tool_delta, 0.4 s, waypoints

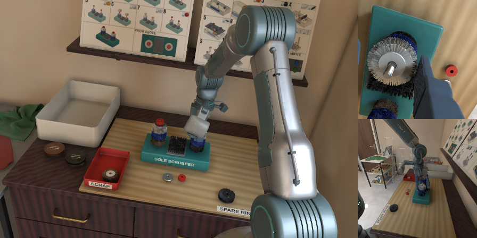R 153 713 1001, 1 100 1, -12 1 -99, 68. Camera 855, 6 54 84, 99 -11 0

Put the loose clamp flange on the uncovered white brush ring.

R496507446499499500481
